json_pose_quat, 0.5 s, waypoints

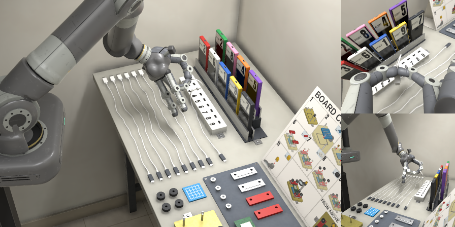R 553 373 130, 81 -5 -59, -29 -90 -32, 0, tips 0 -12 158, 30 127 155, 0 7 160, -30 122 159. Base. Camera 361 -1024 1251, 7 74 -67, 100 -9 1
{"arm": {"position": [0.553, 0.373, 0.130], "rotation": [0.076, -0.866, 0.205, -0.449], "gripper": 0.000, "thumb": [0.000, -0.012, 0.158], "index": [0.030, 0.127, 0.155], "middle": [0.000, 0.007, 0.160], "ring": [-0.030, 0.122, 0.159]}, "base": [0.000, 0.000, 0.000]}

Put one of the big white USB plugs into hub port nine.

{"arm": {"position": [0.622, 0.283, 0.113], "rotation": [0.050, -0.798, 0.007, -0.601], "thumb": [0.000, -0.003, 0.152], "middle": [0.000, -0.009, 0.150], "ring": [-0.030, 0.127, 0.154]}}
